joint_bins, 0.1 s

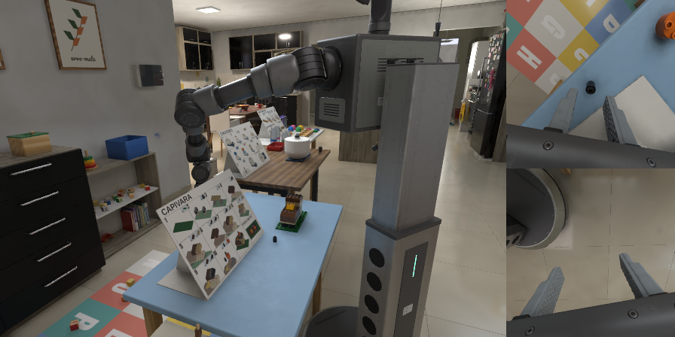R joints 65 66 -121 130 -50 -39 -89, 240 -380 142, 0 0 -100, 78 -63 0, 74. L joints 67 55 -122 79 -39 -4 -82, 419 499 57, 0 0 -100, -31 -95 0, 35. Torso joints 888. Base. Camera -670 797 619, 86 -41 -30, -44 -90 -3

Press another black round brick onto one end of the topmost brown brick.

128 128 128 128 128 128 128 172 124 125 128 121 132 130 127 82 128 128 128 128
